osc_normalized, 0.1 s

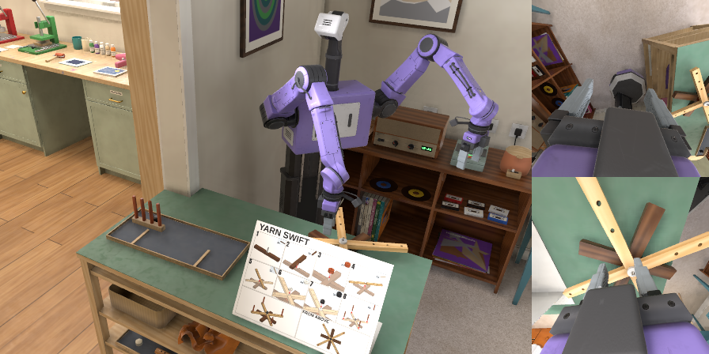R 483 -174 130, 1 0 -100, -79 61 0, 48. L 464 390 302, 0 0 -100, 34 -94 0, 94. Base. Camera 1639 -832 1075, -82 29 -50, 32 95 3

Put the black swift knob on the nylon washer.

[-0.044, -0.161, 0.016, -0.006, 0.009, -0.103, -0.02, 0.000, 0.000, 0.000, 0.000, 0.000, 0.000, -1.00, 0.000, 0.000, 0.000]
